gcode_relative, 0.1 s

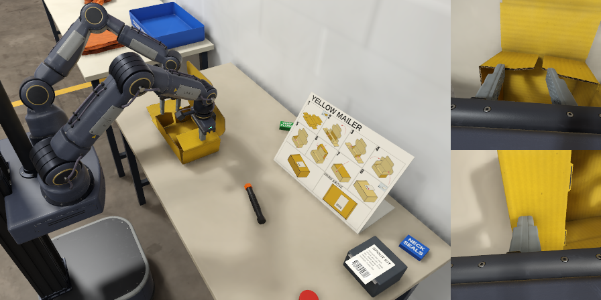R 553 -117 104, 0 16 -99, -1 99 16, 0. L 519 129 84, -16 0 -99, 99 1 -16, 58. Base. Camera 133 -1071 972, 36 65 -67, 88 -48 0

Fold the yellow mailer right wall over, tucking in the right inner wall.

T1 G91 G1 X-0.9 Y13.4 Z-3.6 A-2.0 B-2.8 C-0.1 S0.0
T2 G91 G1 X0.0 Y0.0 Z0.0 A0.0 B0.0 C0.0 S59.5
